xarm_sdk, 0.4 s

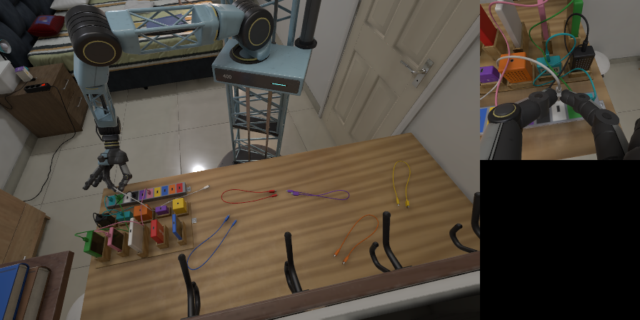R 604 -467 125, 70 28 -65, 32 -94 -6, 2, tips 0 -16 175, 30 126 155, 0 9 177, -30 126 155. Camera 904 253 1016, -54 -21 -81, -31 95 -4
arm.set_servo_cartesian([604.0, -467.3, 125.0, -175.0, -48.9, 15.1])
arm.set_gripper_position(9)
arm.move_thumb(0.0, -15.6, 174.5)
arm.move_index(30.3, 126.2, 155.5)
arm.move_middle(0.0, 9.2, 177.1)
arm.move_ring(-30.3, 126.4, 155.2)

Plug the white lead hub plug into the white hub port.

arm.set_servo_cartesian([599.3, -467.1, 98.1, -181.1, -49.0, 23.2])
arm.set_gripper_position(0)
arm.move_thumb(0.0, 14.4, 157.8)
arm.move_index(30.3, 126.1, 155.5)
arm.move_middle(0.0, -34.4, 146.7)
arm.move_ring(-30.3, 126.7, 154.9)
